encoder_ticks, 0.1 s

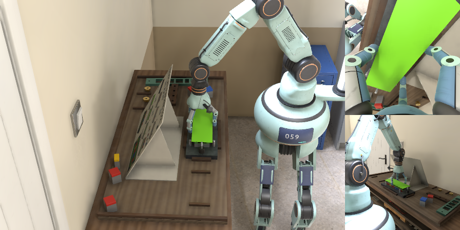R joints 69 25 114 11 38 12, 149 -420 76, 1 -1 -100, 0 -100 1, 106, tips 0 -65 147, 51 31 147, -50 31 146. Torso joints 287. Base. Camera 1689 -372 1165, -82 -8 -56, -8 100 -3
2834,2335,3346,2176,2483,2187,106,0,-65,147,51,31,147,-50,31,146,287,0,0,2048

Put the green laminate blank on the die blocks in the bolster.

2830,2346,3343,2173,2479,2193,104,0,-62,146,51,29,147,-51,30,146,287,0,0,2048
